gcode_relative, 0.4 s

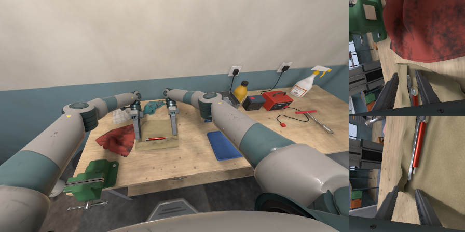R 556 -70 936, -78 0 -63, 63 1 -78, 42. L 556 160 936, -77 0 -63, 63 1 -77, 42. Base. Head -8 48. Camera 136 -10 1577, 66 -9 -75, -14 -99 0

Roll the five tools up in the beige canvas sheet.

T1 G91 G1 X26.7 Y-0.9 Z15.7 A-0.1 B-7.0 C-0.1 S41.8
T2 G91 G1 X25.8 Y0.4 Z15.8 A0.0 B-7.2 C-0.1 S41.9
